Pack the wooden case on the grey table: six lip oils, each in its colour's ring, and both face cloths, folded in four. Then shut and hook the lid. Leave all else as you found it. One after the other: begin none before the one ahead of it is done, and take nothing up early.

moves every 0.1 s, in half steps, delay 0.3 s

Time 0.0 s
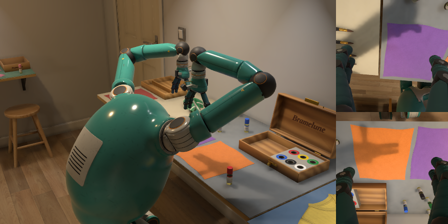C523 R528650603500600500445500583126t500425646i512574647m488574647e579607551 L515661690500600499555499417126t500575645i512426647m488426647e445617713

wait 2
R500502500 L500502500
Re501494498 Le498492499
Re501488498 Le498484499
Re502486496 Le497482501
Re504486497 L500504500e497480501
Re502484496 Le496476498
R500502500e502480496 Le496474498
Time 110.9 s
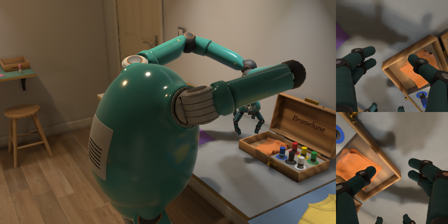C523 R579674602501600500401501516055t500463645i512536647m488536647e596592534 L587673643500600500599500483055t500537645i512464647m488464647e520591666

R417510527499564502500 L510512478500564500500
R431510534499562502500e464498558 L515510474500562500500
R449508529502550501500 L514508476500548500500
R464506521502534501500 L509506480500534500500
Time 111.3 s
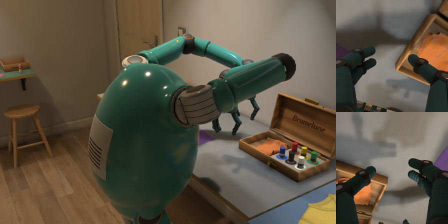C523 R556674605500600500421500561055t500463645i512536647m488536647e591589545 L586674642500600500579500439055t500537645i512464647m488464647e519593666

R482504509499518502500 L504504491500518500500
hold
R500500500 L500500500
hold
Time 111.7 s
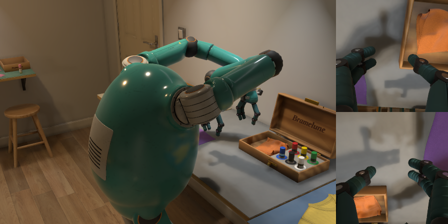C523 R544676611500600500449500586055t500463645i512536647m488536647e584589555 L589676637500600500551500414055t500537645i512464647m488464647e523596664

hold
B499502500
B497506500
R499500502 B494511500
B492516500
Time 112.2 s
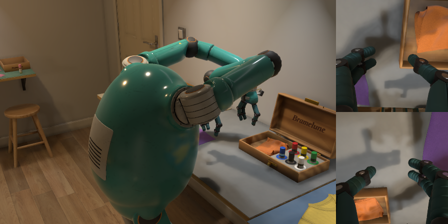C523 R543676611500600500451500587055t500463645i512536647m488536647e584589556 L589676637500600500549500413055t500537645i512464647m488464647e523596664

B490521500
B488524500
B487527501
B485530501
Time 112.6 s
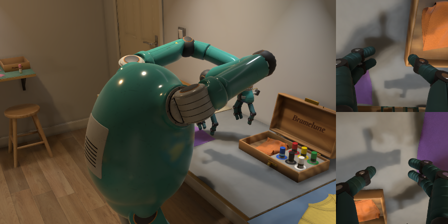C523 R538676614500600500451500587055t500463645i512536647m488536647e580589558 L584676640500600500549500413055t500537645i512464647m488464647e519596666

B484533500
B483535500
B483536500
B482536500
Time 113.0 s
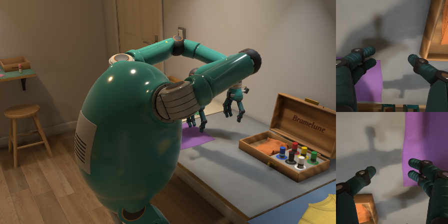C523 R527676622500600500451500587055t500463645i512536647m488536647e569589566 L573676648500600500549500413055t500537645i512464647m488464647e508596674

B482536501
B482536501
B483535500
B483534500
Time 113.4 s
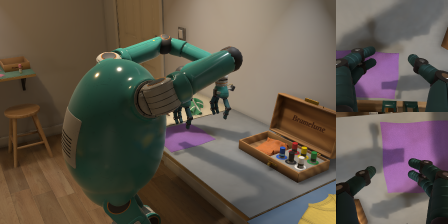C523 R512676633500600500451500587055t500463645i512536647m488536647e554589576 L558676658500600500549500413055t500537645i512464647m488464647e493596684

B485532500
B486529500
B487525501
B489522501
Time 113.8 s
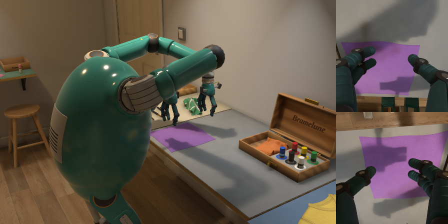C523 R498676642500600500451500587055t500463645i512536647m488536647e540589586 L543676668500600500549500413055t500537645i512464647m488464647e479596694

B492518500
B494514500
B495509500
B497504500
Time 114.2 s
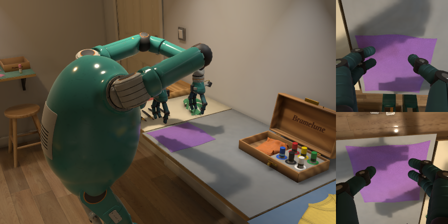C523 R487676649500600500450500587055t500463645i512536647m488536647e529589594 L533676675500600500550500413055t500537645i512464647m488464647e468596701

hold
hold
hold
hold
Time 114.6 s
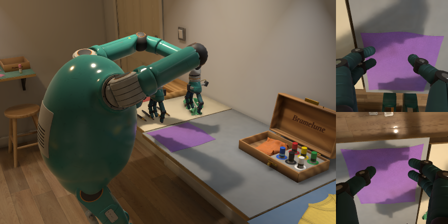C523 R484676651500600500450500587055t500463645i512536647m488536647e525589596 L530676677500600500550500413055t500537645i512464647m488464647e464596704

hold
hold
hold
R503518499 L503518499
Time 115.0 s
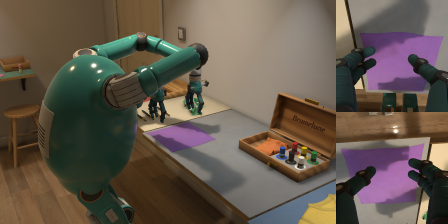C523 R485676651500600500450500587055t500463645i512536647m488536647e525589596 L530676677500600500550500413055t500537645i512464647m488464647e464596704

R504538497502500501500 L504538495
R507556494 L507556494502500501500
R510564494502500501500 L509566495504500502500
R510570494502502501500 L510570494502502501500
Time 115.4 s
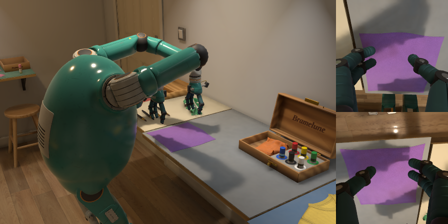C523 R485679651500600500450500587055t500463645i512536647m488536647e525590596 L530679677500600500549500413055t500537645i512464647m488464647e464597703

R507566494e503538504 L510566494502502501500
R504552495503500499500e500526504 L506552496
R503536499e499520502 L504536497
R500528500502500501500e499518502 L501526498
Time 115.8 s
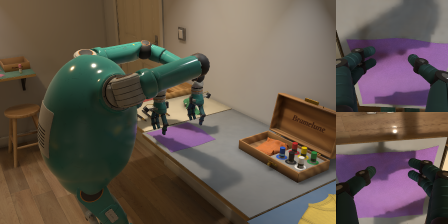C523 R487693650499600501451499587055t500463645i512536647m488536647e527599597 L533693676499600501549502413055t500537645i512464647m488464647e468605700

R501524498 L500522500
R501514498 L498516499
R500506500
L499506502
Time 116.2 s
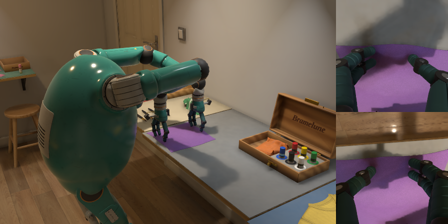C523 R487701649499600502451498587055t500463645i512536647m488536647e526604597 L533701675499600502549502413055t500537645i512464647m488464647e470611697

Lt500502501
Rt500504501i500496500m500496500 Lt500497501i500505500m500504500
R501504498i500495500m500495500 L501504498t500495500m500505500
R503502495t500505500m500495500 L502504496i500505500
R503504495t500505500i500495500m500495500 L502504496t500495500i500506500m500505500
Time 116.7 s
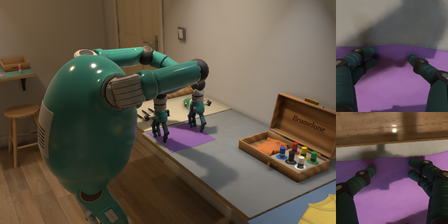C523 R487702649499600502451498587055t500464645i512536647m488536647e526605598 L533701675499600501549501413055t500536645i512464647m488464647e470612697

R503504495t500505500i500494500m500495500 L502504496t500495500m500505500
R503502495t500505500m500495500 L502504496i500506499m500505500
R504502495t500505500i500494500m500495500 L502504496t500496500i500506499m500505500
R504504495t500505500i500494500m500495500 L502504496t500496500i500506500m500505500
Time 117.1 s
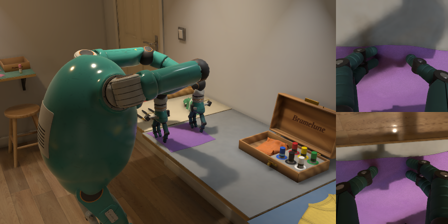C523 R488702648499600502451498587047t500467645i512531647m488531647e527605597 L534701674499600501549501413047t500532645i512468647m488469647e470612697

R503504495t500505500i500494500m500495500 L502504496t500496500m500505500
R503502495t500505500i500494500m500495500 L504504495t500496500i500504500m500505500
R503502495t500505500i500494499m500495500 L504504495t500496501i500505500m500505500
R503504495t500505500i500494499m500495500 L503504495t500496501i500506500m500505500
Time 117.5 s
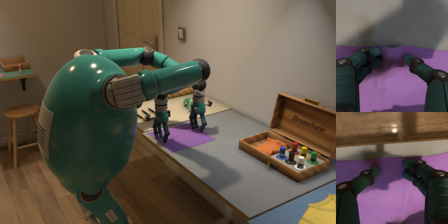C523 R488702647499600502451498587036t500472645i512525647m488525647e528605596 L534701673499600501549502413036t500528645i512475646m488475647e471612696

R503504495t500505500i500494500m500495500 L503504495t500496501m500505500
R503502495t500504500i500495500m500495500 L504504497t500496500i500506500m500505500
R505502494t500504500i500495500m500495500 L504504497t500496500i500506500m500505500
R505502494t500504500i500494500m500495500 L502504496t500496500i500506499m500505500
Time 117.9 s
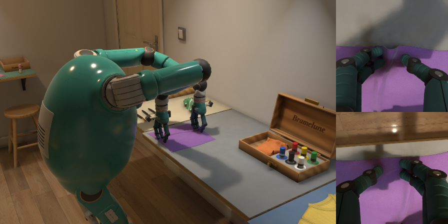C523 R489702646499600502451498587026t500477645i512519647m488520647e528605595 L535701672499600502549502413026t500522645i512478647m488481647e472613695

R503502493t500504500m500495500 L503504495t500496500i500507499m500505500
R503502493t500504501i500494500m500495500 L503504493t500495500i500507499m500505500
R505502494t500504500i500493499m500494499 L503502495i500505500m500506500
R505502494t500505500i500498499m500494500 L503502495t500496500i500505500m500506499
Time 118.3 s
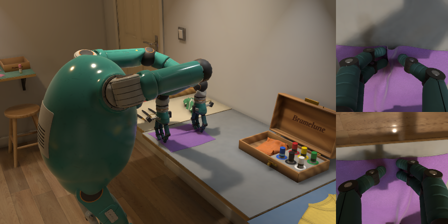C523 R490702645499600502451498587015t500482645i512514647m488514647e529604594 L536701671499600502549502413017t500518645i512482647m488486647e472613694

R503502493t500505500m500495500 L505502494t500495500i500505500m500507499
R503500495t500505500m500495500 Lt500495500i500505500m500502499
Rt500505500m500495500 Lt500496500i500505500
Rt500505500m500495500 L500500500t500495500i500506500
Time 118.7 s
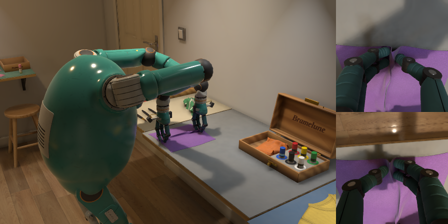C523 R490702644499600502451497587006t500486645i512510647m488508646e530604593 L536701670499600502549502413008t500514645i512489647m488488648e473613693

R502498501t500505500 Lt500495500i500506500
R502496501t500506499 L498496499t500495500i500507499
R502490501t500510495i500492497m500490495 L498490499t500494500i500503499
R502480501t500519489i500485494m500482491 L498480499t500493497i500508497m500506498
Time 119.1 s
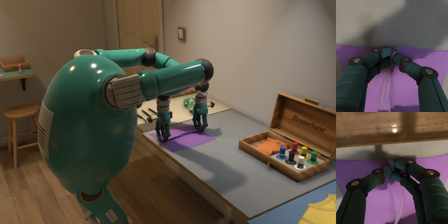C523 R491701643499600502451498587000t500490646i512511647m488504647e530604592 L537701669499600502549502413001t500509646i512493647m488490647e473613692

R502472501t500526484i500480491m500477487 L498472499t500483491i500516493m500514495
R500474500t500524485 L499474497t500475484i500524487m500521490
R500478500 L498478499t500473483i500525486m500522489
R500488500 Lm500521490
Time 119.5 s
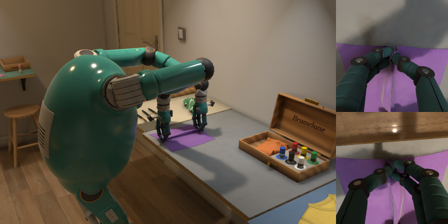C523 R491699643499600502451497587000t500494645i512507645m488503648e531602592 L536699669499600502549502413000t500507647i512493649m488489647e473611693

hold
L500500500
hold
hold
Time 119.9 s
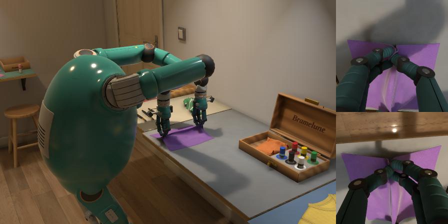C523 R491694643499600502451497587000t500495645i512506645m488502647e531599591 L536694669499600502549502413000t500506646i512494648m488495645e472608694

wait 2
Rt500521487i500486493m500481489
Rt500511493i500494497m500492494
Rt500497499i500503501m500506499
Rt500491501i500507502m500512500
Rt500489501i500508502m500513500
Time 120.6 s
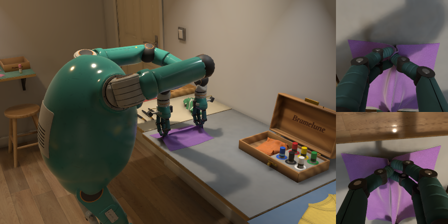C523 R491694644499600502451497587000t500495645i512506645m488502647e531599591 L536694669499600502549502413000t500506646i512494648m488495645e472608694

Rt500491501
Rt500497500i500503500m500504500
hold
R500500504t500493500i500508500m500507500
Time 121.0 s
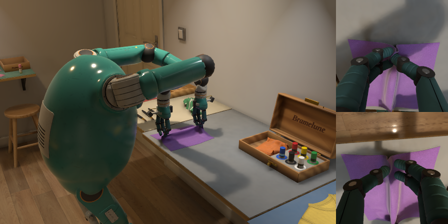C523 R491694643499600502451497587010t500486645i512513647m488513646e531599591 L536694669499600502549502413000t500506646i512494648m488495645e472608694

R499500515498500499500t500487500i500514500m500513500
R498498519e487496518
hold
hold
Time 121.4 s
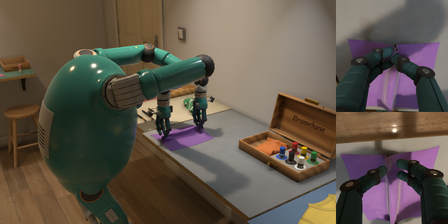C523 R491694644499600502451498587019t500481645i512517647m488518646e531599591 L536694669499600502549502413000t500506646i512494648m488495645e472608694

hold
hold
hold
hold
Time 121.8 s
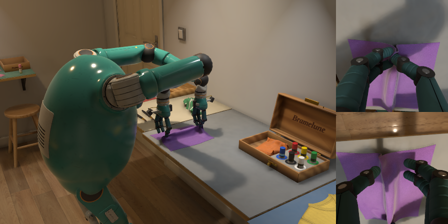C523 R491694646499600501451498587039t500471645i512528647m488528646e529599593 L536694669499600502549502413000t500506646i512494648m488495645e472608694

hold
R501510498493500497500
R502518496488500492500
R501522498492500494500
R500522500
R500524500
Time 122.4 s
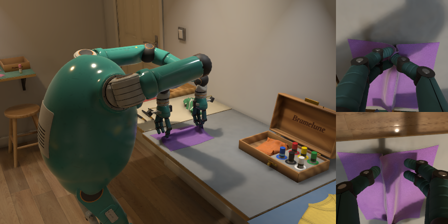C523 R491695646501600498451502587040t500471645i512528647m488528646e529599594 L536694669499600502549502413000t500506646i512494648m488495645e472608694

R500520500
R500512500
Rt500504500i500496500m500496500
Ri500495500
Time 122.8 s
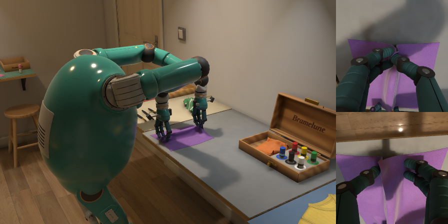C523 R491700646503600496451505587040t500471645i512528647m488528646e527603597 L536694669499600502549502413000t500506646i512494648m488495645e472608694

R499500502t500504500m500496500
R498500504t500504500i500495500m500496500
R498500504t500504500i500495500m500496500
R498502504t500504500i500495500m500496500
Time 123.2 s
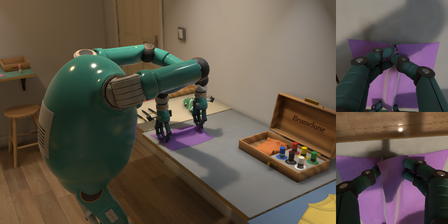C523 R491701646503600496451505587033t500474645i512525646m488525646e527604597 L536694669499600502549502413000t500506646i512494648m488495645e472608694

R498502504t500504500i500495500m500496500
R498500504t500504500i500495500m500496500
R498500504t500504500i500495500m500496500
R498500504t500504500i500495500m500496500
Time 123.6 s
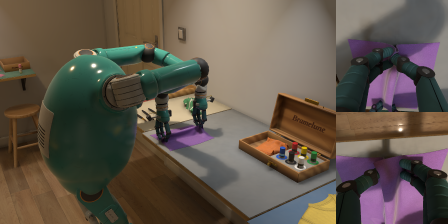C523 R491701647503600496451505587024t500479645i512520646m488521646e526604598 L536694669499600502549502413000t500506646i512494648m488495645e472608694

R500500504t500504500i500495500m500496500
R500500504t500504500i500495500m500496500
R498502504t500504500i500495500m500496500
R498502504t500504500i500495500m500496500
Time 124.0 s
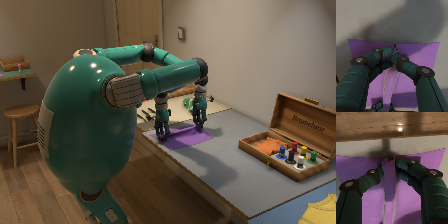C523 R490701647503600496451505587015t500483645i512515647m488516646e526604598 L536694669499600502549502413000t500506646i512494648m488495645e472608694

R498500504t500504500i500495500m500496500
Rt500504500i500495500m500496500
Rt500504500i500494499m500496500
Rt500504500i500494499m500496500
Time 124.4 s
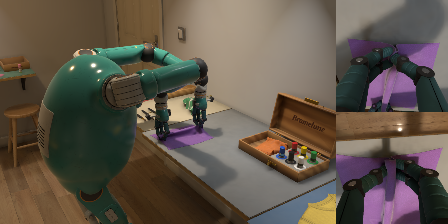C523 R490701648503600496451505587006t500488645i512510647m488512646e525605599 L536694669499600502549502413000t500506646i512494648m488495645e472608694

Rt500505500i500494499m500495500
Rt500505500i500494500m500495500
Rt500501499i500498499m500495500
R503498499m500494500
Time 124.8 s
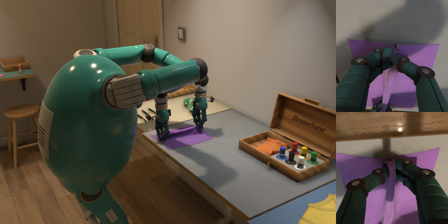C523 R490701648503600496451505587000t500491646i512506647m488508647e525605599 L536694669499600502549502413000t500506646i512494648m488495645e472608694

R504492497t500508497i500493497m500495498
R504480495t500518492i500485494m500489494
R506472492t500526486i500479490m500483490
R508472488t500527484i500478488m500481489
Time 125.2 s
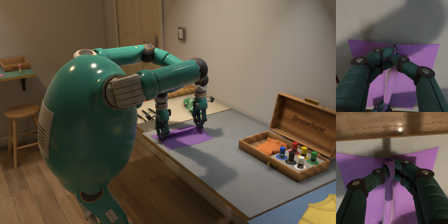C523 R490701648503600496451505587000t500491646i512506647m488504648e525604599 L536694669499600502549502413000t500506646i512494648m488495645e472608694

R509476486
R504486491
hold
hold
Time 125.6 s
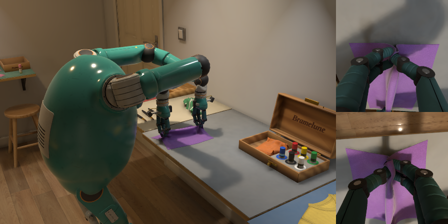C523 R492695646503600496451505587000t500493646i512504647m488504647e527601596 L536694669499600502549502413000t500506646i512494648m488495645e472608694

hold
R497480512e493484506 L498482510
R493458523501502503500e489472508 L494458522500502500500
R489434537502504501500 L491432533498504499500
R485420546502504501500 L487420542498504499500
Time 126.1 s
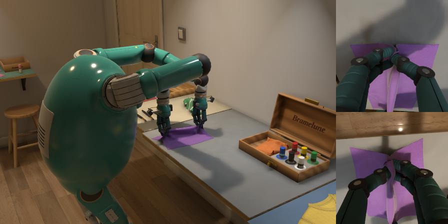C523 R492694646503600496451505587000t500493646i512504647m488504647e528599595 L536694669498600502549502413000t500506646i512494648m488495645e472608694

R482410551504504502500 L486410549498504499500
R485414546504504502500 L486414544e468448527
R494436528504504502500 L497434525497504501500
R505464504504504502500 L508464502
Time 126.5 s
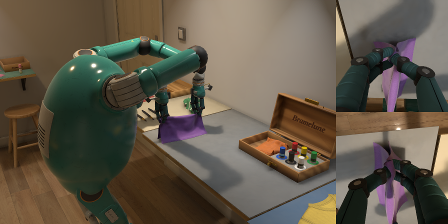C523 R489678654502600497453503588000t500493646i512504647m488504647e525592597 L534678677500600501547501411000t500506646i512494648m488495645e467600700

R519512474 L520512472500502500500
R529552447e532514464 L529552447
R531572435e537524458 L532572436
R531570433e534526456 L533568434
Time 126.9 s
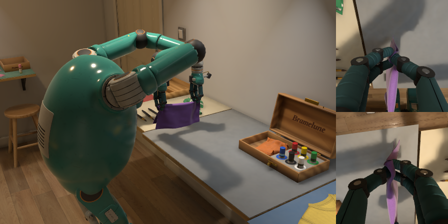C523 R489667659500600500456500590000t500493646i512504647m488504647e523586598 L534667681500600500544500410000t500506646i512494648m488495645e463593703

R531566435e532524455 L531566435
R530558437e529524456 L530560437
R530554437499500502500e528524455 L529556438
R530546437 L532546438
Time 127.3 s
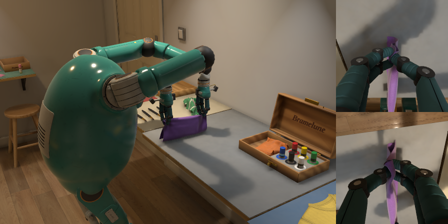C523 R496682645500600500456500590000t500493646i512504647m488504647e530591589 L541681667500600500544500410000t500506646i512494648m488495645e472601693

R530540437 L532540438
R529532438 L532532438
R529524438 L532522438
R529518438 L531516439
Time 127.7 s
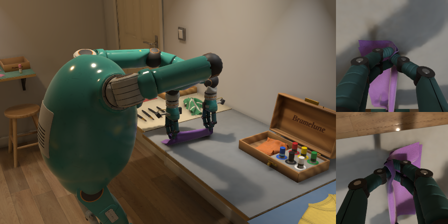C523 R502693631500600500456500590000t500493646i512504647m488504647e537596579 L547693653499600500544500410000t500506646i512494648m488495645e480611679

R527514447e511496452 L527514447
R520512457 L520510457
R511506476 L511506476501500498500
L503502493i500524487e500502491
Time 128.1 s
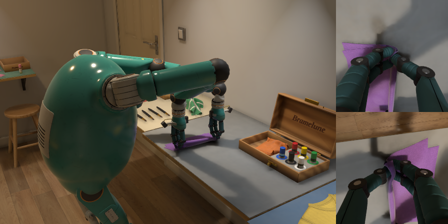C523 R509698617500600500456500590000t500493646i512504647m488504647e541598567 L554698639499600499544500410000t500506646i512494648m488495645e484619660

Le503496512
hold
hold
hold
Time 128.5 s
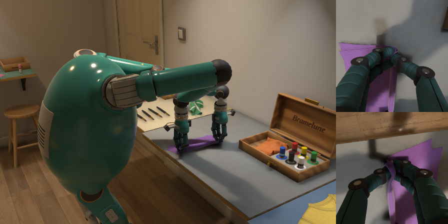C523 R511699613500600500456500590000t500493646i512504647m488504647e542597561 L556699635500600500544500410000t500506646i512494648m488495645e484623646

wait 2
Rt500522487i500482490m500484491 Lt500479487i500521489m500513493
Rt500509494i500495495m500496496 Lt500492494i500508494m500503497
Rt500494499i500508499m500508499 Lt500507499i500494498m500492501
Rt500490500i500511500m500511500 Lt500511500i500490498m500489501
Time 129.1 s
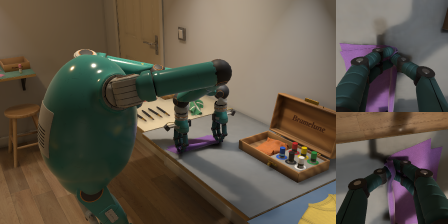C523 R511699613500600500456500590000t500493646i512504647m488504647e542597561 L556699635500600500544500410000t500506646i512494648m488495645e485623647

Rt500488501i500512501m500512501 Lt500512501i500489499m500488502
Rt500492501i500508501m500507501 Lt500508501i500492500m500493501
Rt500497500i500503500 Lt500502500i500497500m500498500
Lt500501500i500498501m500499500
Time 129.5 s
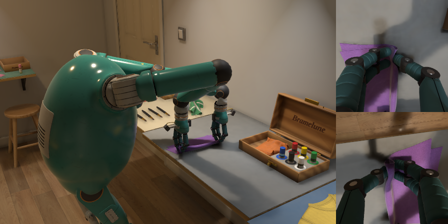C523 R511699613500600500456500590007t500487645i512512646m488512646e542597562 L556699635500600500544500410008t500513645i512489646m488488646e485623647

R504492491t500498500i500502500m500503500 L500492500t500502500i500497501m500497500
R510480478t500499500i500501500m500501500 L500482500t500501500i500499500m500498500
R515464474t500491500i500509500m500509500 L499464502t500509500i500491500m500491500
R516450475t500488500i500512500m500512500 L497450501t500513500i500488500m500488500
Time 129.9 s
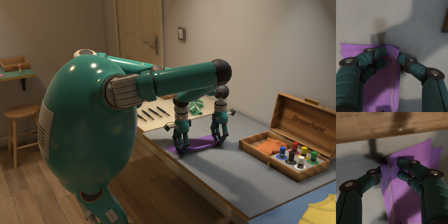C523 R511699613500600500456500590017t500482645i512516647m488516647e542597562 L556699635500600500544500410018t500518645i512483646m488484646e485623647

R513454486500484500500t500492500i500508500m500508500 L483454512500484500500t500508500i500492500m500492500
R513472500501460498500t500489500i500512500m500512500 L464472525499460502500t500512500i500488500m500488500
R516486508501444498500t500487500i500513500m500513500e496482500 L450486536497444501500t500512500i500487500m500487500
R522492510501436498500 L442494535497436501500t500511500
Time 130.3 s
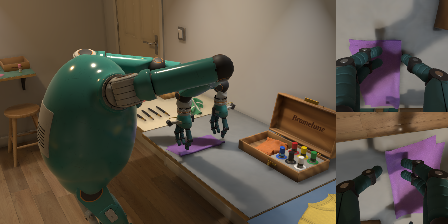C523 R514690607500600500455500589035t500473646i512525647m488525647e543591553 L556690635500600500546500411036t500528646i512474647m488474647e485617654

R524496509501432498500 L437498530496432503500
R531500506501432498500 L436500523496432503500
R534500507503434499500i500502500 L438500515497432501500
R533500514503434499500 L441500508497432501500e475464544
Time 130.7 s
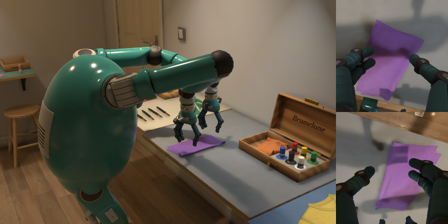C523 R518687609501600501421500561060t500460646i512538647m488538647e542587552 L544687643500600499579500438061t500539646i512462647m488462647e482607674

R528500520503432499500 L444500502497434501500
R526502525503432499500e500502513 L446500497497434501500
R521504530503432499500 L451504492497432501500
R518504533503432499500 L457506489496432500500
